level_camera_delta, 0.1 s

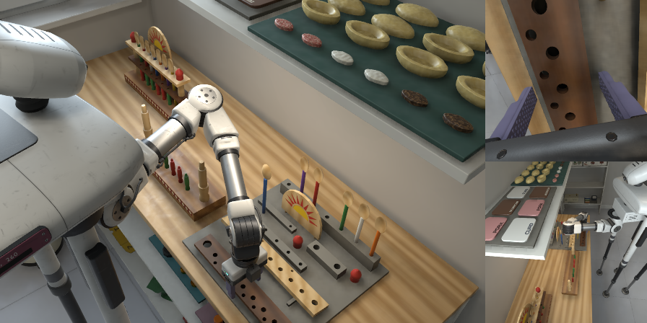R 10 1062 648, 0 100 -1, 78 0 62, 76. Base. Camera 1101, 0 69 72, 100 0 0

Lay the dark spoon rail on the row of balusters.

R500509501500500500500 B500500500
